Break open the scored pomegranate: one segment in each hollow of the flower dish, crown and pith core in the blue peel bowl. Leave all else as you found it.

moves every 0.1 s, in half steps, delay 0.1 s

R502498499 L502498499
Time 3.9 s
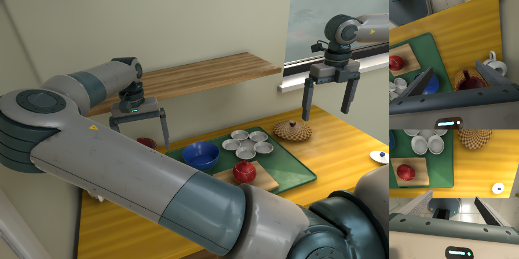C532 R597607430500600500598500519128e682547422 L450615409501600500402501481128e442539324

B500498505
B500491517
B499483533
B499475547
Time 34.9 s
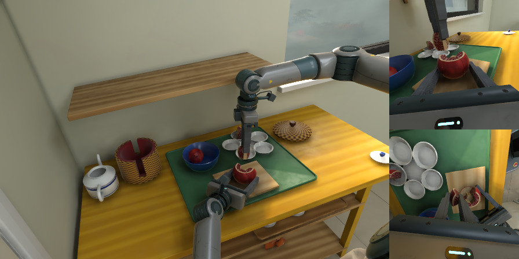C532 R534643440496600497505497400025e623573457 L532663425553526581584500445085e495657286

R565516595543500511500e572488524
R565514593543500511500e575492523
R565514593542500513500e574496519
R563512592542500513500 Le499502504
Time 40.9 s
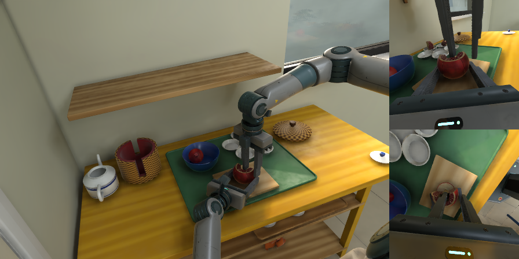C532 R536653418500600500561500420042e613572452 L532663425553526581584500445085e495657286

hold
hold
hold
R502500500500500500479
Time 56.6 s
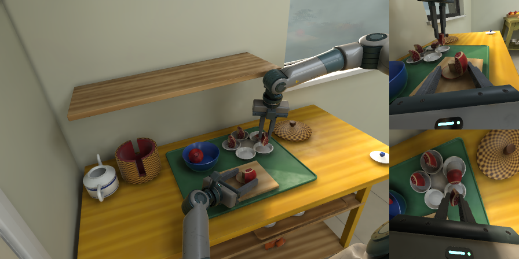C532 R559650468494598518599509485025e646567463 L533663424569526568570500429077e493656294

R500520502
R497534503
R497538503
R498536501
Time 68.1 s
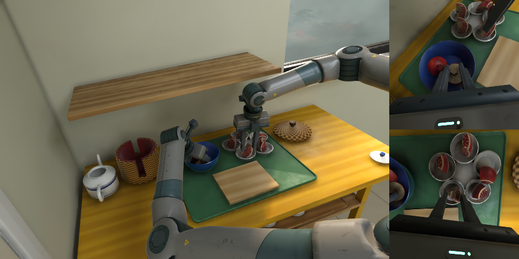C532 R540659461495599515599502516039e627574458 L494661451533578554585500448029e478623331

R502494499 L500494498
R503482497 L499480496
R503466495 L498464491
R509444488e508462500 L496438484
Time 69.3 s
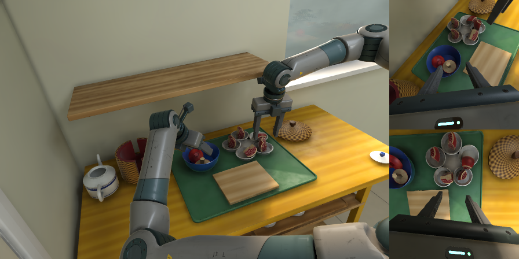C532 R556637450494599515599504516070e641560461 L493635433532578554586501448070e469614319

R512494495
L503496497
hold
hold
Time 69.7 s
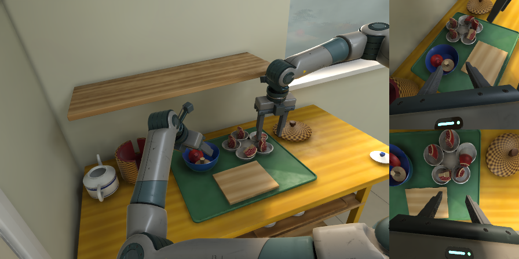C532 R558637449495599515599503516070e643559461 L493634431533578554585500448070e468614316

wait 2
R504502516504500501500
R503508536510502501500
R506518565518504501500
R507526588526504502500
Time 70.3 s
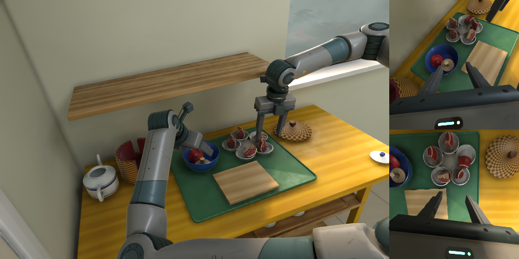C532 R558637450495599516599503516070e643559461 L493634431533578554585500448070e468614316

R506530607530504503500
R507534613532504504500
R505542602528504503500
R504548583522502502500
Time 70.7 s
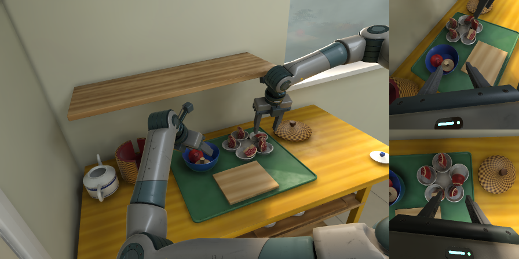C532 R558642469494594533599501514070e645561462 L493634431533578554585500448070e468614316

R502548556
R500540533
R502524515504500501500
hold
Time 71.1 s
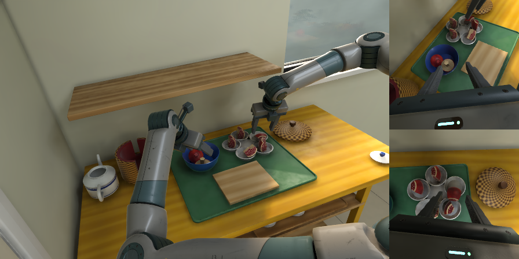C532 R559650480494591541599500513070e644567463 L493634431533578554585500448070e468614316

hold
hold
hold
R501508504
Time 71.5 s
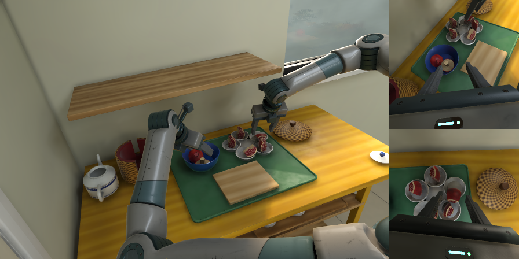C532 R559652482494590543599500513070e644568463 L493634431533578554585500448070e468614316

R500520508
R499530514
R499532514
R500530515
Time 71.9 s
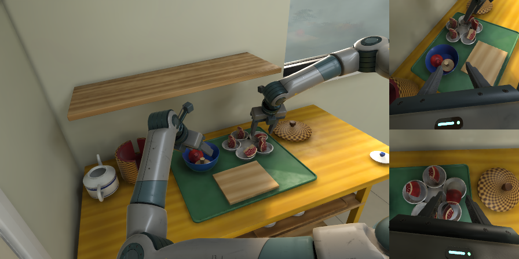C532 R558656483494590543599500513070e644570463 L493634431533578554585500448070e468614316

R501526511
R500516506
hold
R502500500
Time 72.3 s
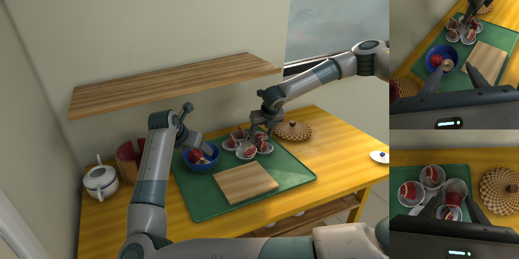C532 R558661485494590543599500513070e643573463 L493634431533578554585500448070e468614316

hold
R502498499500500500495
hold
R502500500500500500495
hold
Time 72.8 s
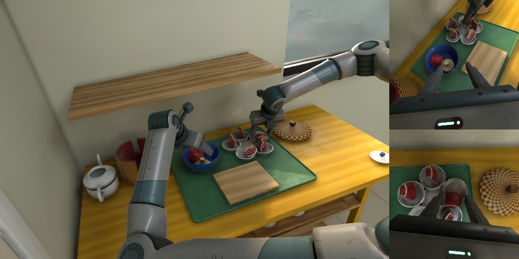C532 R558661486494590543599500513065e643573463 L493634431533578554585500448070e468614316

R502500500500500500495
R502498499
R500498498500500500495
hold
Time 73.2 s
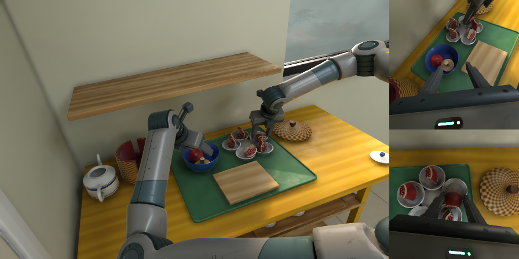C532 R558661486494590543599500513056e643573463 L493634431533578554585500448070e468614316

R500498498500500500495
R502498499
hold
R502498499500500500495
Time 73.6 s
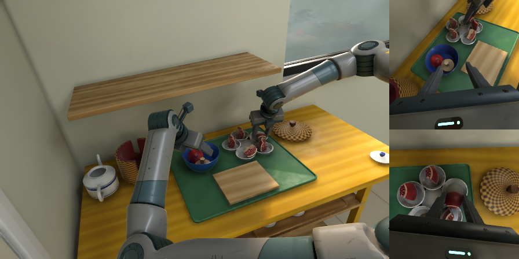C532 R558661486494590543599500513049e643573463 L493634431533578554585500448070e468614316

hold
hold
R502498499500500500505
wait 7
R501496502504500501500
R500490508510500502500e494494499
R500490515517500504500e494494499
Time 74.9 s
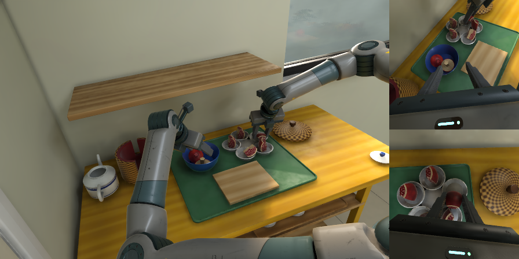C532 R558661486494590544599500513047e643573463 L493634431533578554585500448070e468614316

R501494519528500505500
R502500523536500505500
R502502523540500506500
R501500521538500505500
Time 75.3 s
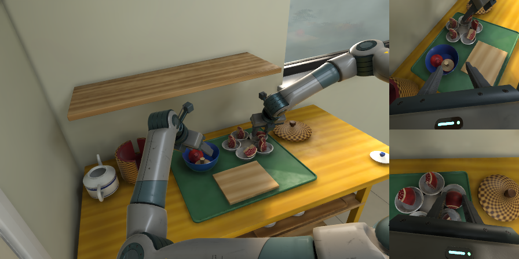C532 R558660490492581558599501513047e642573463 L493634431533578554585500448070e468613316

R502500515530500505500
R502500509520500503500
hold
hold
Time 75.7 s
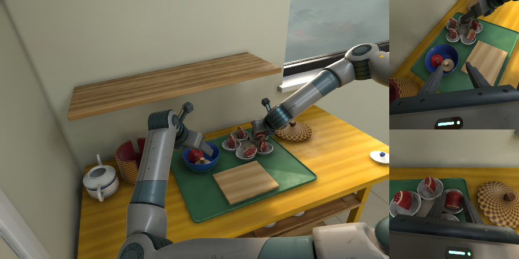C532 R558661493490570571599501513047e639576462 L493634431533578554585500448070e468613316

hold
R502502500
R502506500
R502506499
R502502499500500500510
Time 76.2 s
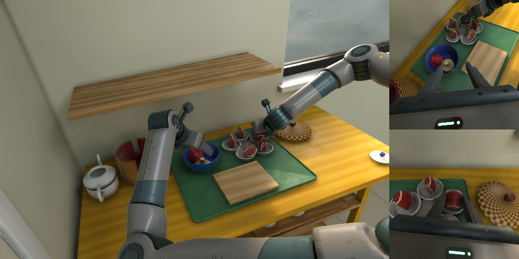C532 R558662493490569572599501513047e639576462 L493634431533578554585500448070e468613316

hold
R503498497
hold
hold
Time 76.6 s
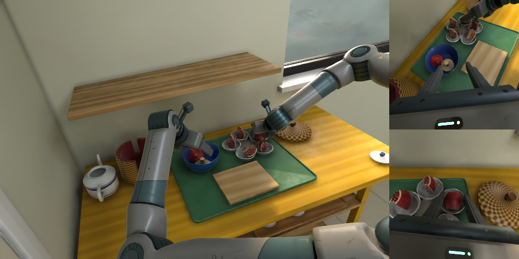C532 R558662493490569572599501513057e639577462 L493634431533578554585500448070e468613316

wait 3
R502494499
R502484490
R505468481
R506452468
